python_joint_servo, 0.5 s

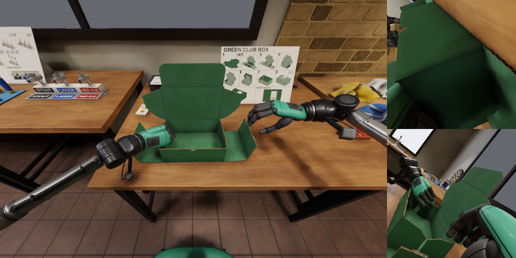R joints 48 68 -36 93 142 -65 -79, 511 -225 123, 11 58 -81, 16 79 59, 44, tips 15 17 124, 21 76 125, 4 77 125, -13 77 122, -28 79 109. L joints 30 56 -39 123 34 -24 -56, 555 114 56, 92 -1 -38, 2 100 1, 0, tips 17 -38 106, 19 -52 108, 7 -45 63, -10 -43 56, -22 -42 50. Torso joints 173. Base. Head 0 32. Camera 182 -1 438, 71 0 -70, 0 -100 0
right.servo_j([0.832, 1.180, -0.622, 1.622, 2.482, -1.139, -1.371])
right.gripper.move(0.044)
right.move_thumb(0.015, 0.017, 0.124)
right.move_index(0.021, 0.076, 0.125)
right.move_middle(0.004, 0.077, 0.125)
right.move_ring(-0.013, 0.077, 0.122)
right.move_little(-0.028, 0.079, 0.109)
left.servo_j([0.527, 0.971, -0.680, 2.147, 0.594, -0.423, -0.976])
left.gripper.move(0.000)
left.move_thumb(0.017, -0.038, 0.106)
left.move_index(0.019, -0.052, 0.108)
left.move_middle(0.007, -0.045, 0.063)
left.move_ring(-0.010, -0.043, 0.056)
left.move_little(-0.022, -0.042, 0.050)
torso.move(0.173)
base.move(0.000, 0.000, 0.000)
head.move(-0.001, 0.564)

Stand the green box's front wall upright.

right.servo_j([0.573, 0.902, -0.381, 1.258, 2.593, -1.388, -1.709])
right.gripper.move(0.045)
right.move_ring(-0.013, 0.076, 0.122)
left.servo_j([0.474, 0.956, -0.667, 2.128, 0.526, -0.364, -0.983])
left.move_thumb(0.020, -0.055, 0.095)
left.move_index(0.023, -0.035, 0.096)
left.move_little(-0.021, -0.042, 0.050)
